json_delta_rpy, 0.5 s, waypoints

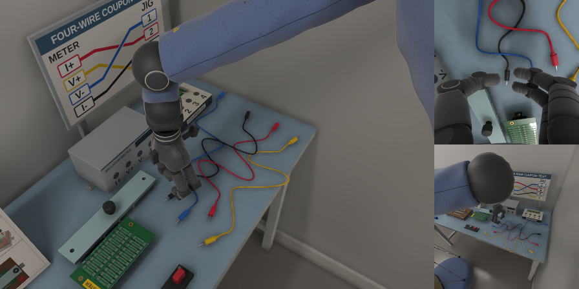R 709 -338 43, 1 -1 -100, -100 -3 -1, 22, tips 0 -23 159, 15 22 160, -15 22 160. Base. Camera 230 -89 759, 53 -43 -73, -63 -78 0

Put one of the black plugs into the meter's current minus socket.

{"arm": {"position": {"x": -1.8, "y": -2.3, "z": -44.0}, "rotation": {"roll": 0.5, "pitch": 0.0, "yaw": -0.6}, "thumb": {"thumb_x": 0.0, "thumb_y": -0.5, "thumb_z": 0.2}, "index": {"index_x": 0.0, "index_y": -0.1, "index_z": 0.2}, "middle": {"middle_x": 0.0, "middle_y": -0.1, "middle_z": 0.2}}, "base": {"forward": 0.0, "left": 0.2, "turn_left": 0.0}}
